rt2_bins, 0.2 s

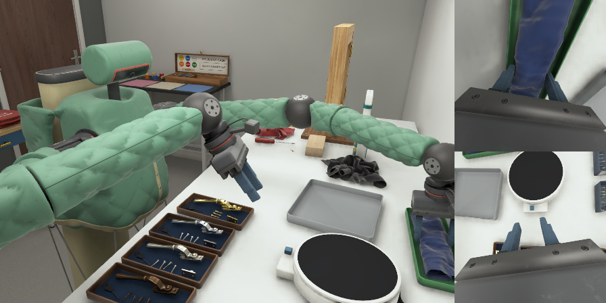R 650 -200 185, 55 15 -82, 27 -96 0, 40. L 1042 39 30, 10 1 -99, -99 -9 -10, 61. Base. Camera 893 -823 558, -41 82 -39, 89 45 0

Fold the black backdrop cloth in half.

0 128 128 128 128 128 128 163 126 128 145 128 128 128 113 128 128 128
